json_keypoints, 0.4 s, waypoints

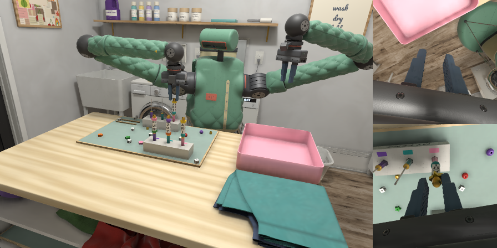R 448 -239 1029, 0 0 -100, 11 99 0, 21. L 519 245 1151, 0 0 -100, -83 -56 0, 27. Camera 1542 -135 1322, -93 -3 -36, -5 100 3
{"right": {"points": [448.1, -239.9, 1149.3, 446.1, -260.0, 1029.3, 450.7, -219.0, 1029.4]}, "left": {"points": [518.9, 244.7, 1271.1, 499.1, 231.3, 1151.2, 538.2, 257.9, 1151.1]}}

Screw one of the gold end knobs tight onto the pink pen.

{"right": {"points": [449.2, -240.8, 1148.8, 458.2, -258.9, 1028.8, 439.9, -221.9, 1028.9]}, "left": {"points": [519.0, 244.8, 1271.0, 499.2, 231.4, 1151.0, 538.4, 257.9, 1150.9]}}
